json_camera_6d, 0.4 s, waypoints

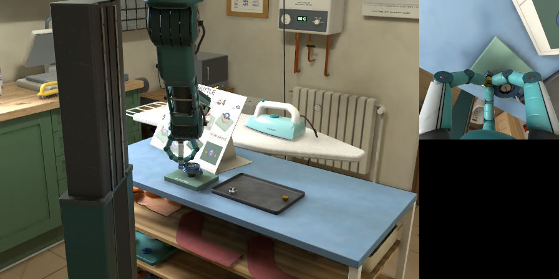R -98 84 1704, 0 95 32, 87 16 -46, 14, tips 0 -16 135, 12 7 135, -13 7 135. Base. Camera 691, 1 -95 -32
{"arm": {"position": [-0.098, 0.084, 1.704], "rotation": [0.487, -0.280, 0.828, 0.874, 0.156, -0.461], "gripper": 0.014, "thumb": [0.000, -0.016, 0.135], "index": [0.012, 0.007, 0.135], "middle": [-0.013, 0.007, 0.135]}, "base": [0.000, 0.000, 0.000]}

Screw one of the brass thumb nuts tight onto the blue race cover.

{"arm": {"position": [-0.098, 0.083, 1.703], "rotation": [0.962, -0.084, 0.260, 0.273, 0.316, -0.908], "gripper": 0.000, "thumb": [0.000, -0.006, 0.129], "index": [-0.002, -0.001, 0.124], "middle": [0.001, 0.000, 0.124]}, "base": [0.000, 0.000, 0.000]}
